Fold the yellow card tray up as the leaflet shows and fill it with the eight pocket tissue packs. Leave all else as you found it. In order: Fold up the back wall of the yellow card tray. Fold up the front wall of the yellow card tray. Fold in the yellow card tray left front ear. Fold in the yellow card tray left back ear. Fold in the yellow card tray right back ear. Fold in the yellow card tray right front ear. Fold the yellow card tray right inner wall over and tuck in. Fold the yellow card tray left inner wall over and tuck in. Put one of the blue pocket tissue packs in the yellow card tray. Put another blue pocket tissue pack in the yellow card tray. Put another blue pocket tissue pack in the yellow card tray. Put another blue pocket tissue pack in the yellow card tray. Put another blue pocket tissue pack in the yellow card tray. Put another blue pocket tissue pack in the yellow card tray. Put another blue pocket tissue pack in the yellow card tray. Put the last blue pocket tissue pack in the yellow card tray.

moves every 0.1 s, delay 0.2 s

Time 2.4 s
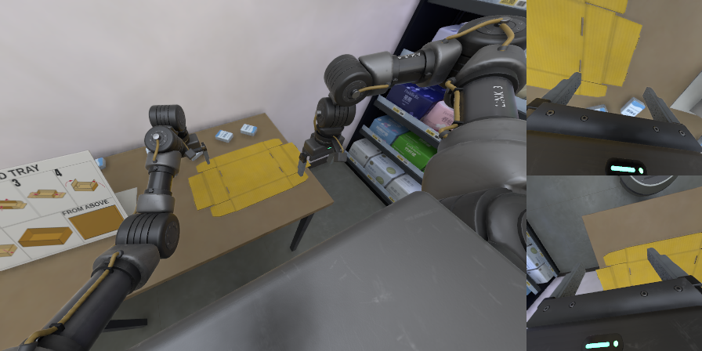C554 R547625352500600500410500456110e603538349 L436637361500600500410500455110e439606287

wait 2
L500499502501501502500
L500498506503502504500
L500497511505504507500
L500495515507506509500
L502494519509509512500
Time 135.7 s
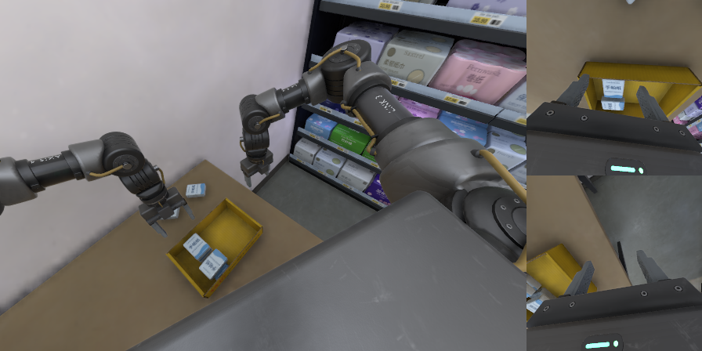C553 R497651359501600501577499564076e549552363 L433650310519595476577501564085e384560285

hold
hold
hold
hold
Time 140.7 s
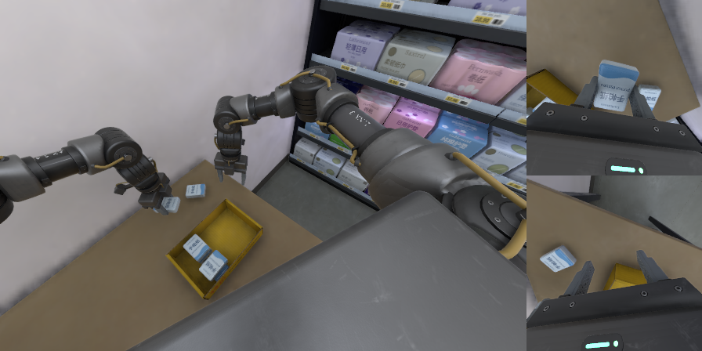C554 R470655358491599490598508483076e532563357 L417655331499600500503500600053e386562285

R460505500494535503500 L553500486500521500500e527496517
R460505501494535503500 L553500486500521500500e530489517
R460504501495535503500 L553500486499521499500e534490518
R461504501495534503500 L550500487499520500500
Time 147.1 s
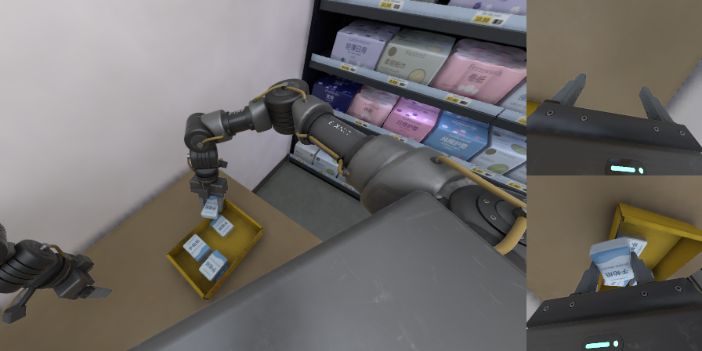C554 R457654328495595471598500480052e517566351 L382657271499600500418500557095e349558226

R523500479500471500500 L438501464500464501500
R523500479499471499500 L438501463500464501500e503497457
R522500478499471499500e489489495 L437501463500464501500e504496465
R522500478500472499500e486483494 L437502463500464501500e504496474
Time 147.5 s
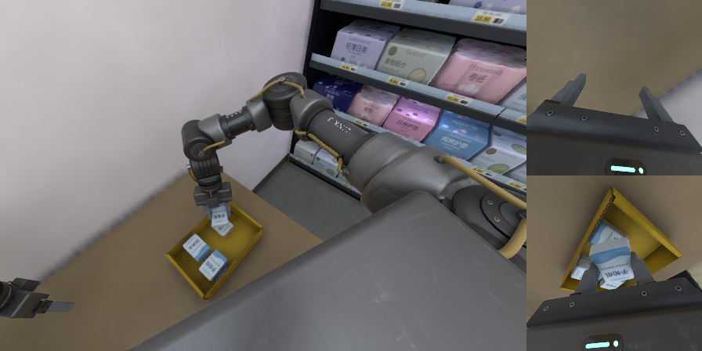C554 R466653319507595471598499522052e516563351 L355657255500600500400500508095e348557203

R522501479500472500500e486484494 L437502464500464501500
R522499480500472500500e486489494 L437501463500464501500
R520499482499475500500e489496495 L440501466500465501500
R516500485499480499500e491498494 L445501468500468501500
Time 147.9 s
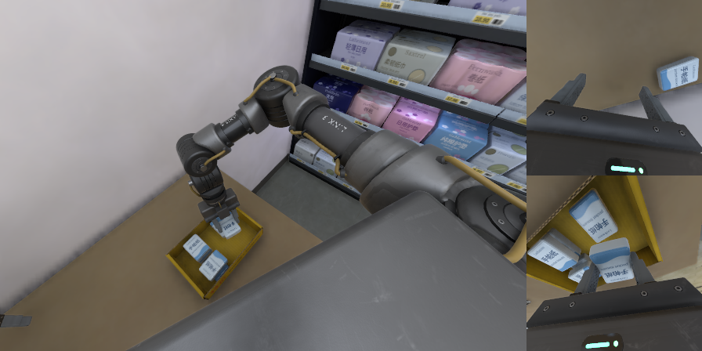C554 R473654312517595475585499552052e511559349 L335658243500600500406500467095e349557192

R511500491500487499500e493497495 L454501474500473501500
R505500496500493500500 L465501480500480501500
R502500499 L479500488500488500500
hold
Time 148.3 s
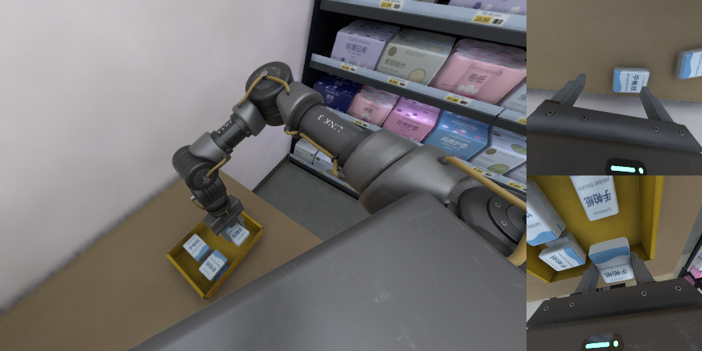C554 R480653305524595480566499575052e508557347 L313658230500600500429500429095e349558192

L498499500
L500500501500500501500
L500500500
hold
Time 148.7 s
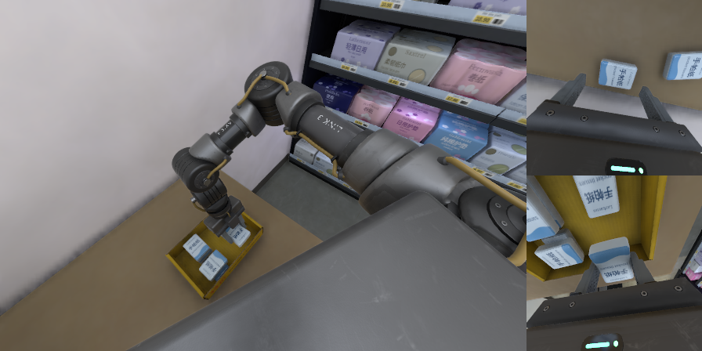C554 R481654305525595481563499578052e508557347 L305658225500600500440500420095e349559194

R500501500 L500501500500500500497
R501508500 L498507499500500500496
R501518500 L496516497
R501530500 L496527496
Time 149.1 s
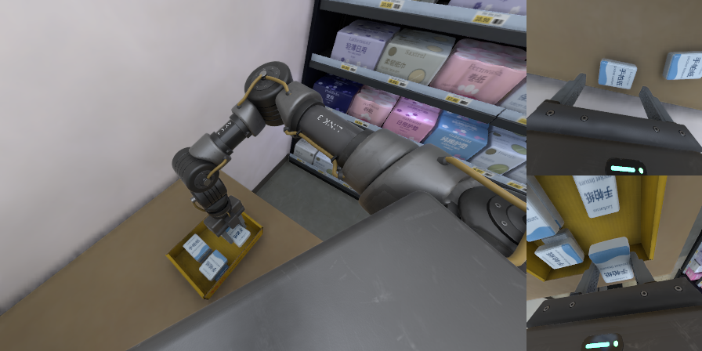C554 R481654305525595481563499578052e508557347 L305659226499600500441499420095e349559194

R500537500 L497534498500500500497
R500536501 L498531499
R500530501 L499523500500500500497
R501522501 L500512500
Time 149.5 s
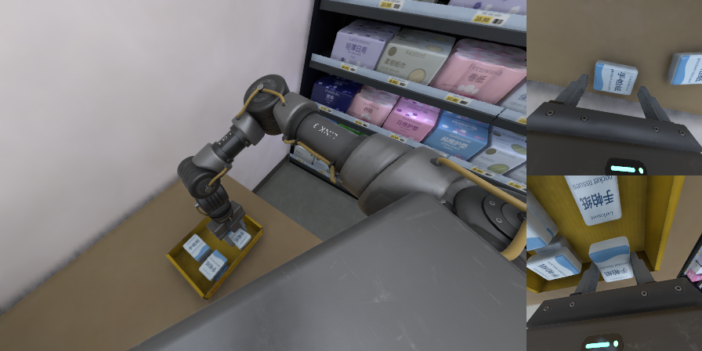C554 R481661305525595481563499578052e507564346 L304665225500600500440500420088e348563198

R501516500 L501505500500500500497
R501508500 L501500499
L500499500500500501497
R500500500 L500499500
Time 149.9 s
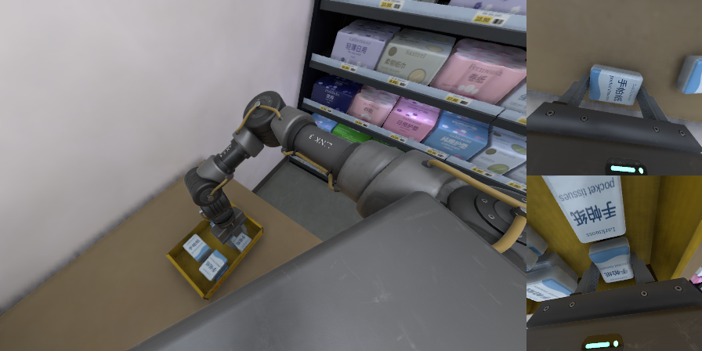C554 R481673305525595481563499578052e506571344 L304674224500600500441499420082e349567201

L500499500500500500497
R500500500
L501500500500500500497
hold
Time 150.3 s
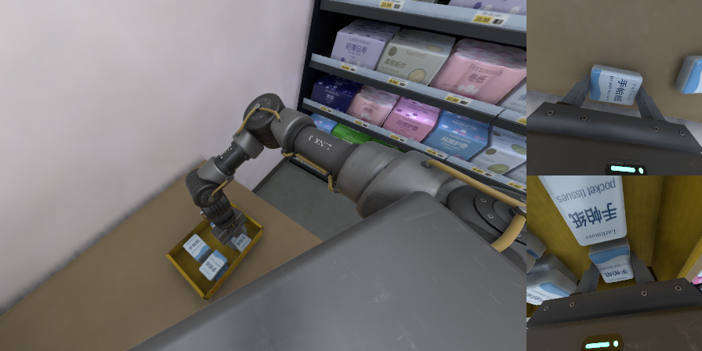C554 R481674305525595481563499578052e506572344 L304673224499600499441499420076e349567201

hold
hold
R500500500500501500524
hold
hold
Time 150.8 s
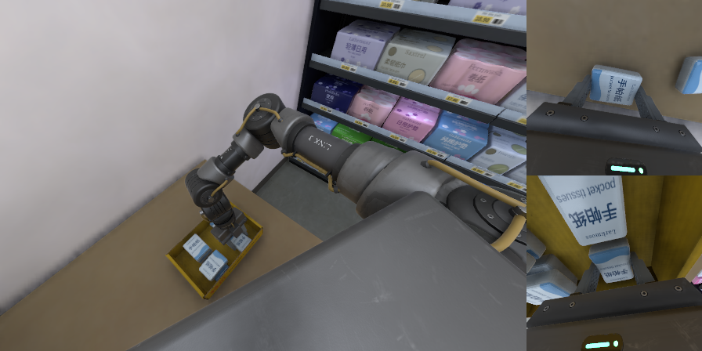C554 R481674305525595481563499578052e506572344 L304674224499600499441499420074e349567201

hold
hold
hold
R500498500 L500494500
R500494500 L500485500
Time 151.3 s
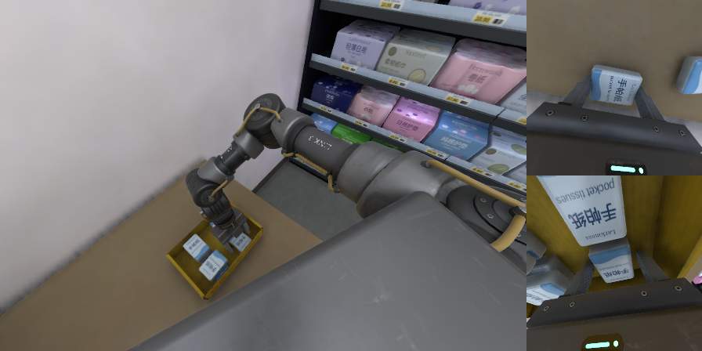C554 R481674305524595481564499577076e506572344 L304674224499600499441499420074e349567201

R500487500 L500471501
R501480500 L501457501
R501474500 L508454503500504500500
R501468500 L519462508500510500500
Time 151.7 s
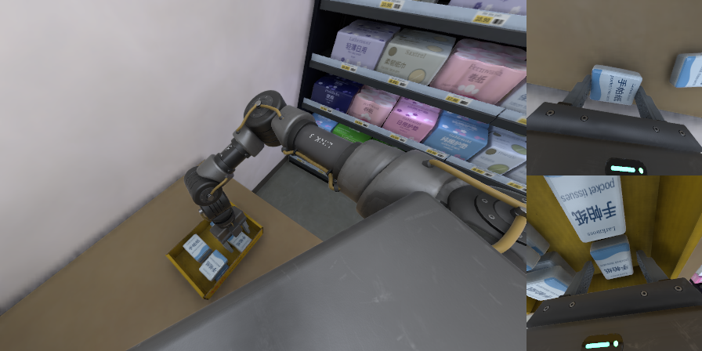C554 R481672305524595481564499577076e507570344 L304669224499600499441499420073e349564198

R501467501 L535478516500518499500e503485480
R503469505e504473506 L551490523500526499500
R506476511 L563498528499532499500
R510482518 L568500531499535500500
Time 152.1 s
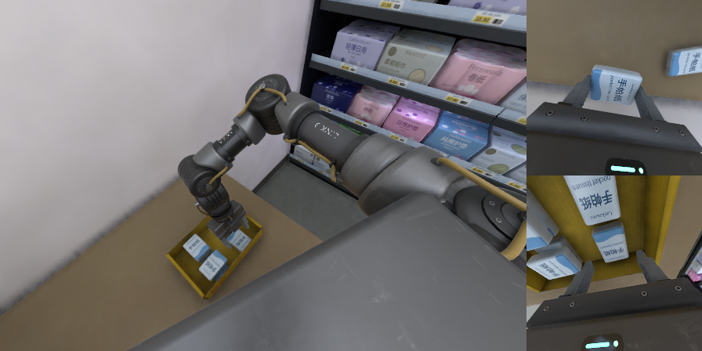C554 R481659305524595481564499577076e508563347 L312654228499600500429499429073e349557190

R515489526 L570501532500536499500
R518493533 L571500532500536499500
R521496538 L571501532500536499500
R522497540 L571501532500536499500
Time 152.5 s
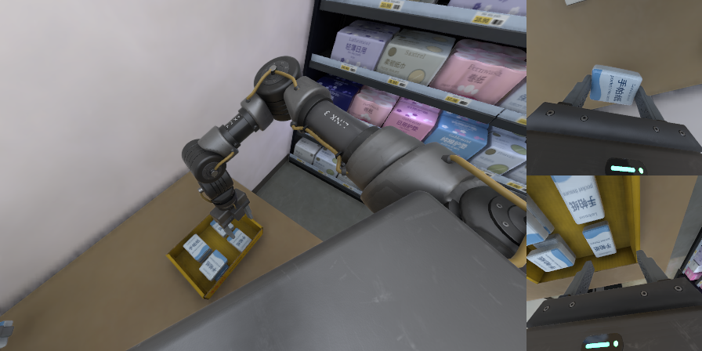C554 R485653313524595481564499577076e513555350 L337654240499600500406499467073e350556188

R522497541 L571501532500536499500e494500542
R522496541 L570500531500536499500
R521496540 L569500531499536499500
R520496538 L569501531499536499500
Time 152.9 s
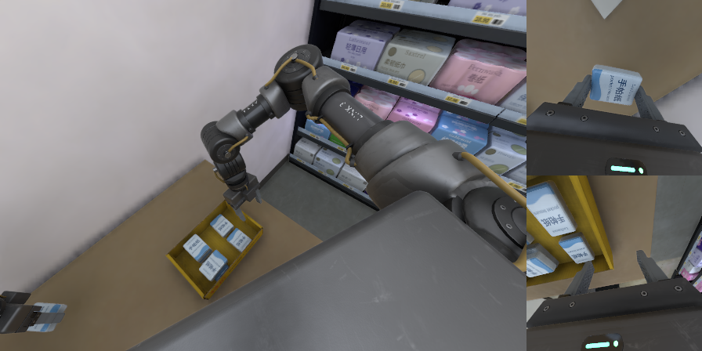C554 R493652327524595481564499577076e523552355 L363655252499600500401499514073e348557199

R518497533 L569501531500536499500
R515498528 L569501531500535499500e517508581
R512498521 L570500531500535500500e524506587
R509498516 L570500532500536500500
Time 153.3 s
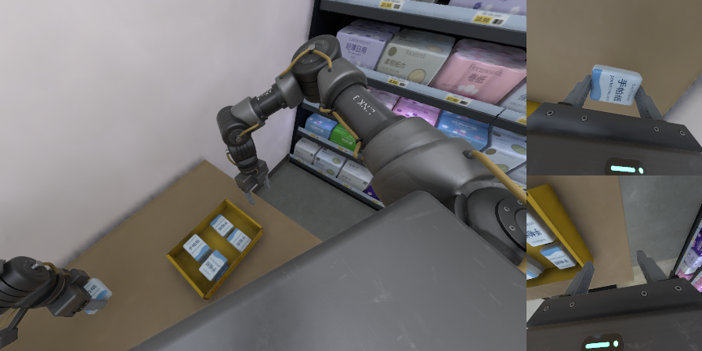C554 R501650341524595481564499577076e532549358 L389655263499600500418500557073e349559223

R506499510 L571500532500536499500e544501588
L570500532500536499500e554495585
L569500531500535500500
L569500531500536500500
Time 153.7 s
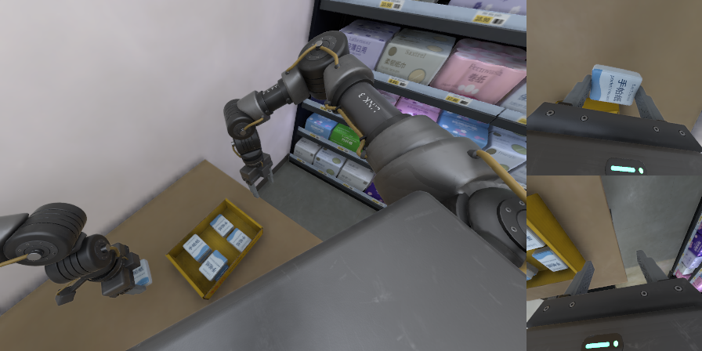C554 R503650346524595481564499577076e536547359 L415655275499600500452500588073e360561256

L569500531499536500500
L570500531500535499500e570496551
L570500530500535499500e573490545
L570500531500536499500e574488538
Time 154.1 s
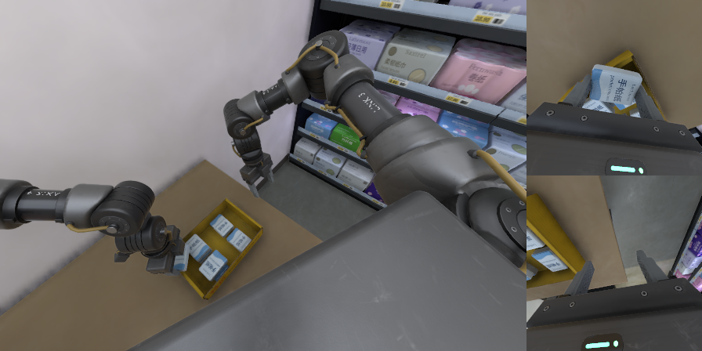C554 R503650347524595481564499577076e536548359 L441655287499600499497501600073e384561283

R501500500 L567500530500535500500
L564500528500533500500
L553500524500527500500
L539500518500520499500e537504508
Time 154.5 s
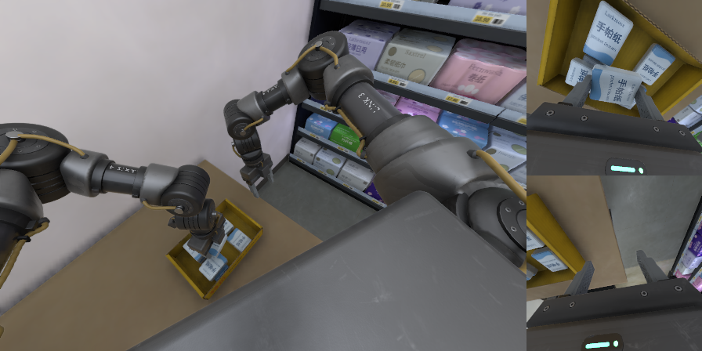C554 R503650347524595481564499577076e536548359 L466655299499600499542501591073e411558298

L523500511501512499500e519506503
L510500504501506499500e508504501
hold
hold
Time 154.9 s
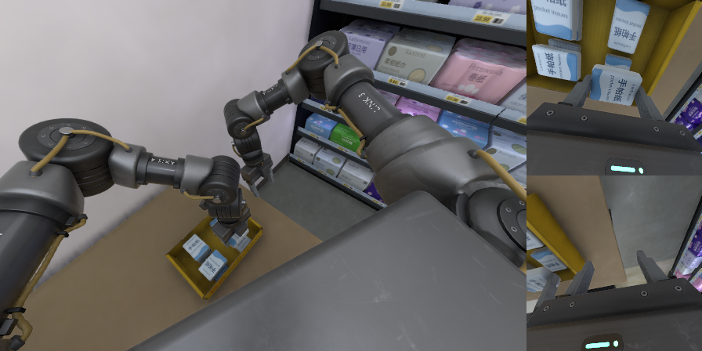C554 R503650347524595481563499577076e536548359 L479655305499600499562501578073e426559302

hold
L500509500
L500518499
L500526499
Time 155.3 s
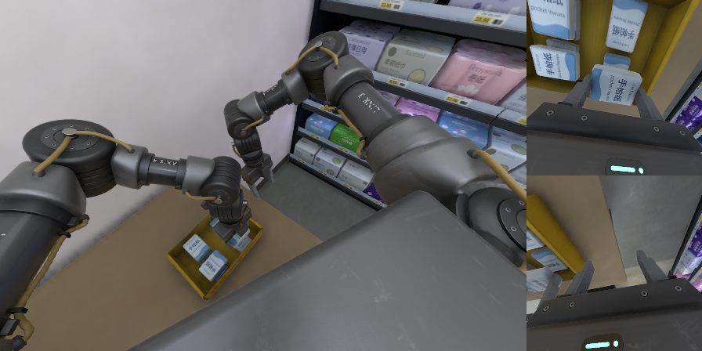C554 R504650347524595481564499577076e536548359 L480656305499600500563500577073e427559303

L500527499
L500523500
L500517500
L500509499
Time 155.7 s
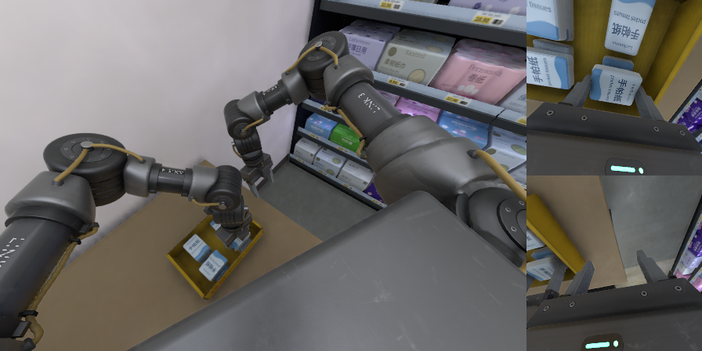C554 R504650347524595481564499577076e536548359 L480665305499600500563501577073e428565302

hold
hold
hold
L500500500500500500511
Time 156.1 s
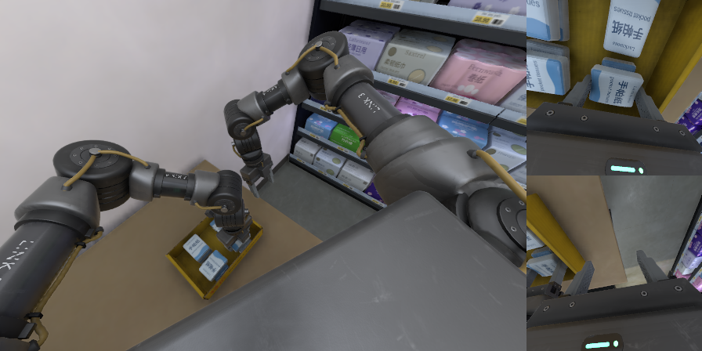C554 R504650347524595481564499577076e536548359 L480668305500600500563500577074e428569302

hold
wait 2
L500499500
L500491500
L499481500
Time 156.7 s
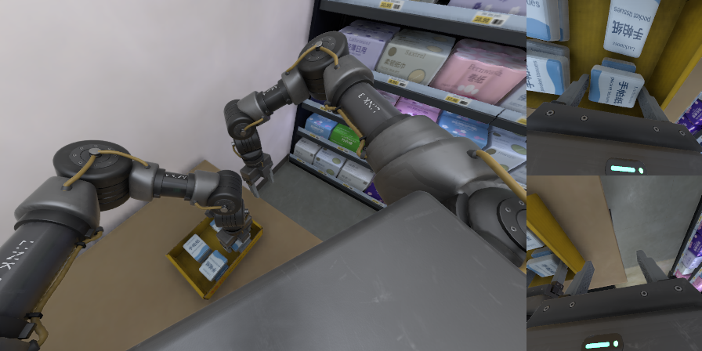C554 R504650347524595481564499577076e536548359 L480668305500600500563500577085e428569301

L495470498500499500500
L487466494500497500500
L470472487500493500500
L454484481500488500500e454486490
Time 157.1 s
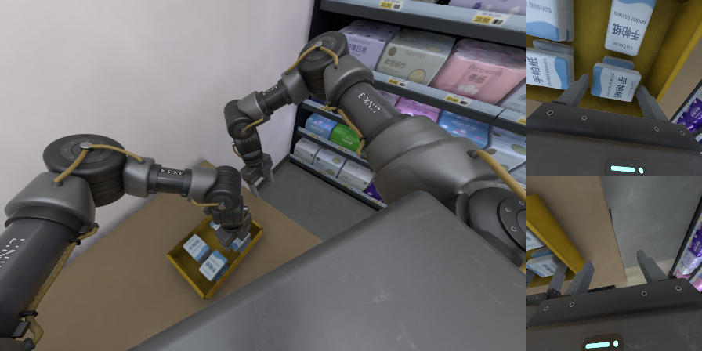C554 R504650347524595481564499577076e536548359 L480664305500600500563500577085e427565302

L440493475499485500500e442492483
L434496472499483500500e436493477
L431496471499483500500e432493470
L431496470500482500500
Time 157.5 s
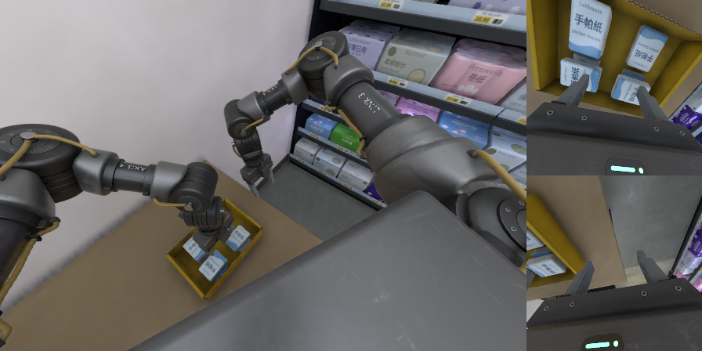C554 R503650347524595481564499577076e536548359 L465655298500600500552500585085e411558299

L431495471500482501500
L431496470500482501500
L431496471500483501500
L431496470500483500500e440492433
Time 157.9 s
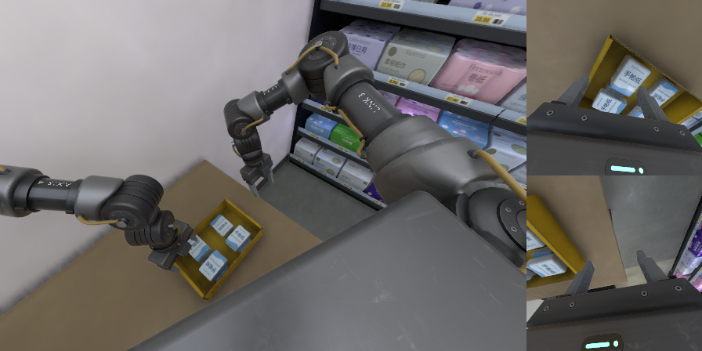C554 R504650347524595481564499577076e536548359 L439653287500600500531500595085e386556285

L431496471500483500500e444490427
L431496470499482500500e451490422
L431495470499482500500e459491418
L431495471500482500500e468492417
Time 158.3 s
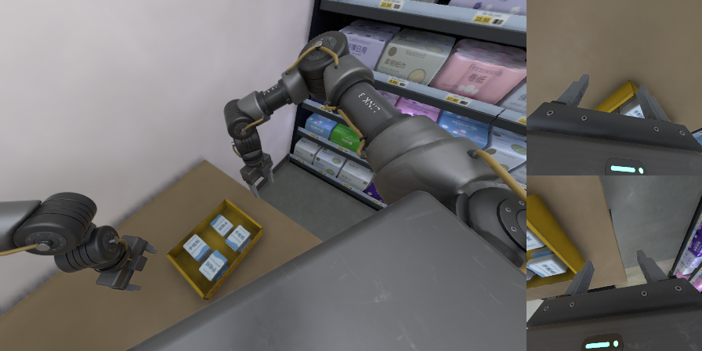C554 R504650347524595481564499577076e536548359 L414651276500600500509500600085e363553261

L431495471500482501500
L431496471500482501500
L431496471500482501500
L431496470500482500500
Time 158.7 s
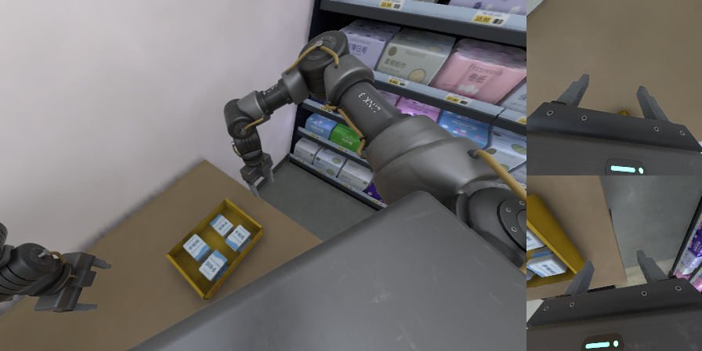C554 R504650347524595481564499577076e536548359 L388649265500600500486500599085e350550230

L431495471500483500500e501498443
R500500500 L431495471500483501500
L431496471500483501500
L431497470500482501500
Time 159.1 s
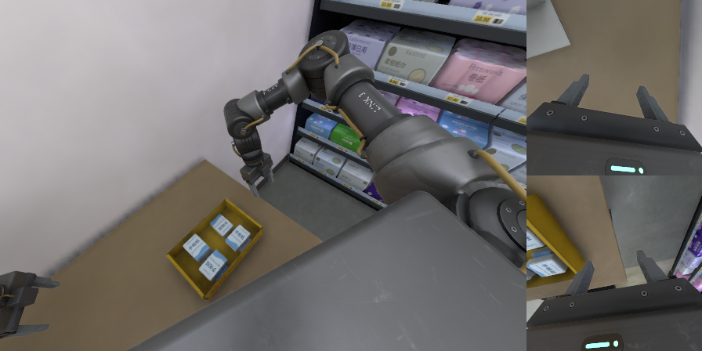C554 R504649347524595481564499577076e536547359 L365648256500600500466500594085e348550203

L433498466500481501500
L437501461500481501500
L443506454500482501500
L449510448500482501500
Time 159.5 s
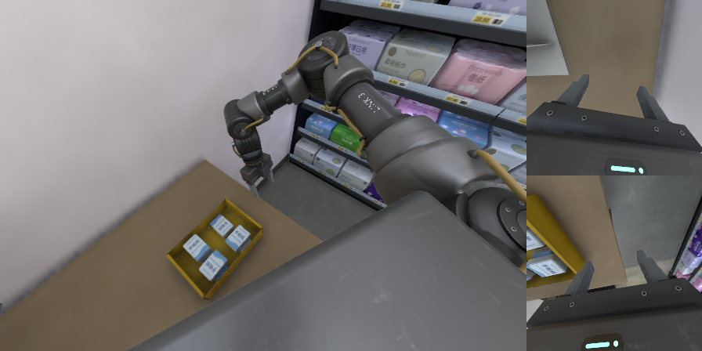C554 R504650347524595481564499577076e536548359 L339647244500600500446500584085e349551190

L454514443499482501500
L457516441499482501500
L458516440499482501500
L459516441500483501500
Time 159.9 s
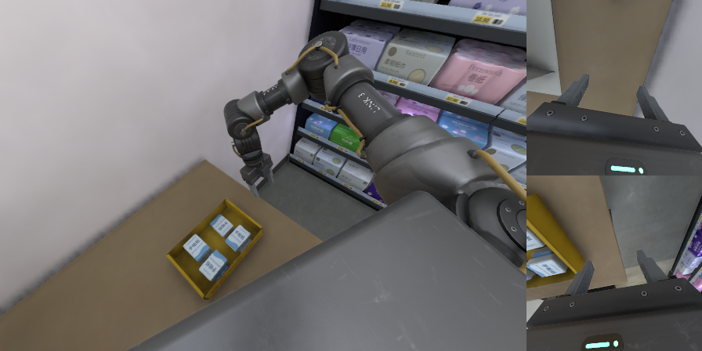C554 R504650347524595481564499577076e536548359 L316650224500600500425500566085e351554182

L461515444500484501500
L465514449500485501500
L473510461500488501500
L481507473500492501500
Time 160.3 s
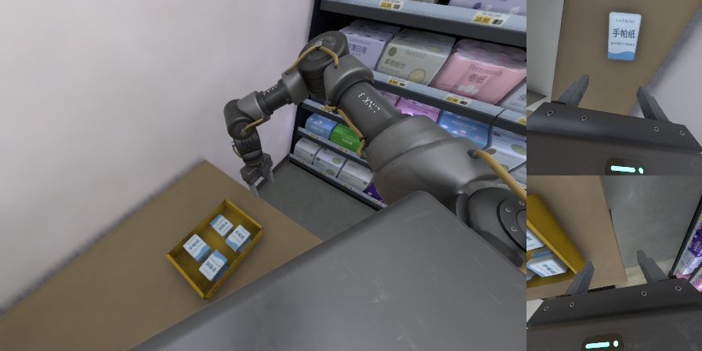C554 R504650347524595481564499577076e536548359 L303655204500600500413500550085e352557181

L490504488
L496502495499499500500
hold
hold
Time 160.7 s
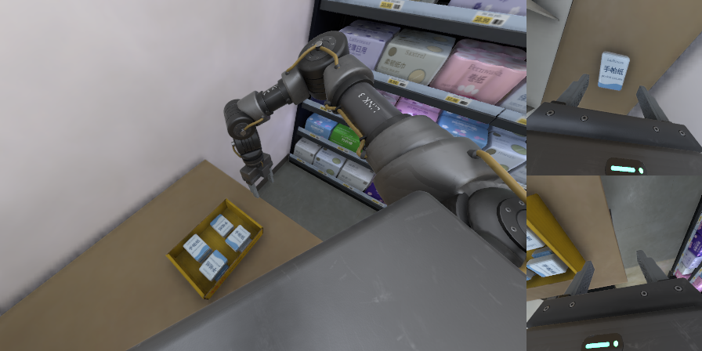C554 R504650347524595481564499577076e536548359 L293659189499600500407499537085e351560186

hold
hold
L502508500500500500497
L503517501500499500496
L503528501
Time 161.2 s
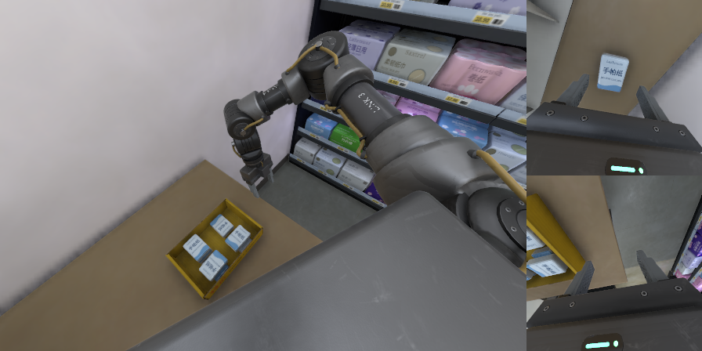C554 R504650347524595481564499577076e536548359 L293659189500600499407500537085e350561187

L501533501500500500497
L501531500
L501523500500500501497
L501512500501500501500
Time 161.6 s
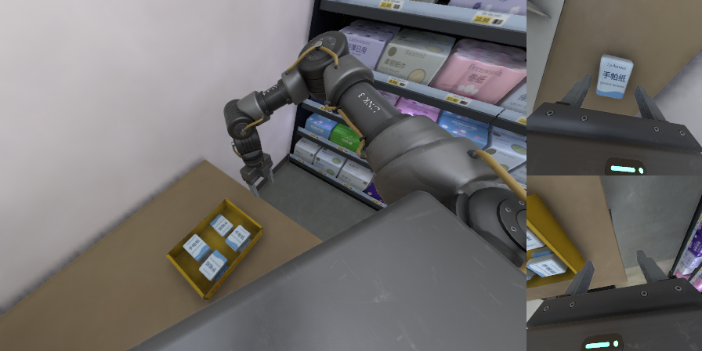C554 R503650347524595481564499577076e536548359 L293666189500600499407500536078e350566190

L500504499501500501497
L500500499500500500500
L500499500500500500497
hold
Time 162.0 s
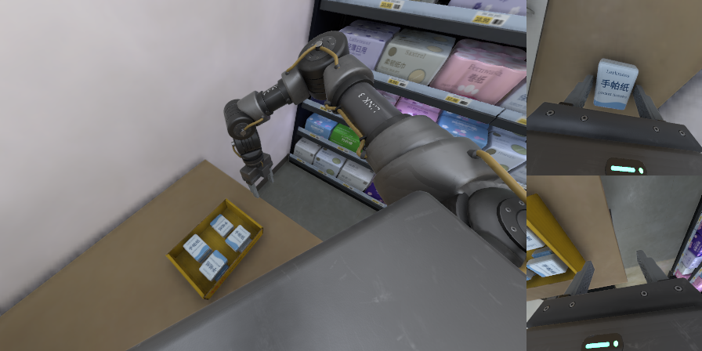C554 R504650347524595481564499577076e536548359 L294675189499600500407499537072e351570192

L500500500500500500497
hold
L500500500500500500497
hold
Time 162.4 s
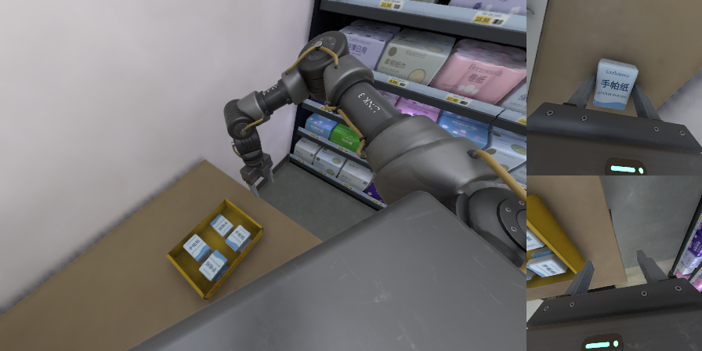C554 R504650347524595481564499577076e536548359 L294674189499600500407499537066e351570192

L500500500500500500497
hold
L501499500500500500497
L501499500
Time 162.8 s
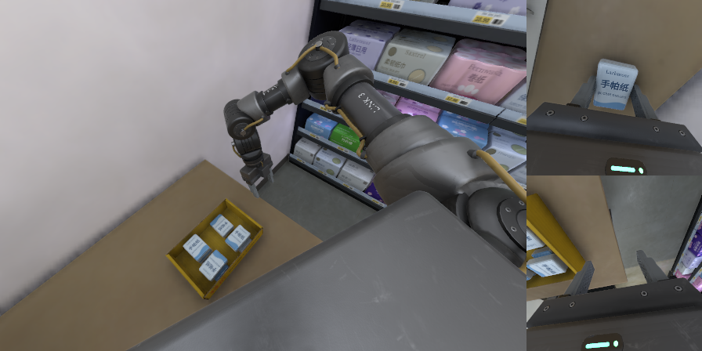C554 R504650347524595481564499577076e536548359 L294675189499600500407499537060e351571192

L500499500500500500497
L500500500
hold
hold
